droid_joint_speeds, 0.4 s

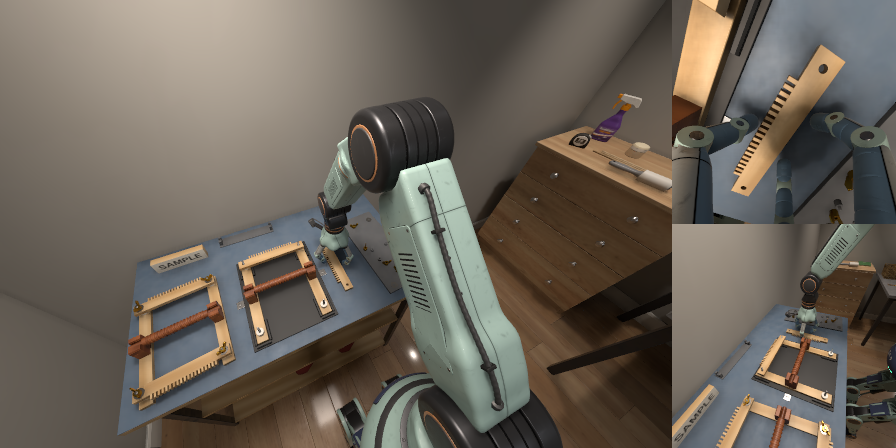R joints 2 36 106 0 31 88, 471 -15 25, 0 0 -100, 0 -100 0, 63, tips 0 -39 146, 35 20 147, -34 20 147. Torso joints 281. Base. Camera 44 177 710, 61 -28 -74, -42 -91 0

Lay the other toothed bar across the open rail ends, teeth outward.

[0.00, 0.05, -0.01, 0.00, -0.04, 0.00, 0.55, 0.000, 0.000, 0.000, 0.000, 0.000, 0.000, 0.000, 0.000, 0.000, 0.000, 0.000, 0.000, 0.000]
